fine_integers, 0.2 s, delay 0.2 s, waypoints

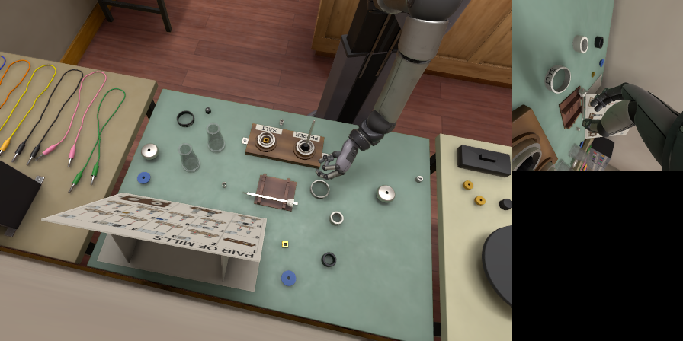R 440 -372 105, -24 -69 -68, 95 -31 -2, 24, tips 13 21 104, 20 57 105, 6 57 106, -9 33 55. Base. Camera 777 -620 897, -40 7 -91, 14 99 2
43989,-37159,10498,20365,14887,-9107,2352,1254,2117,10426,1966,5727,10486,562,5731,10560,-869,3336,5490,0,0,0

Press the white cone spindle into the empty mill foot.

46752,-41655,9457,22961,16512,-5429,2405,1270,2125,10428,1969,5760,10510,560,5788,10560,-871,3335,5500,-25,7,-2
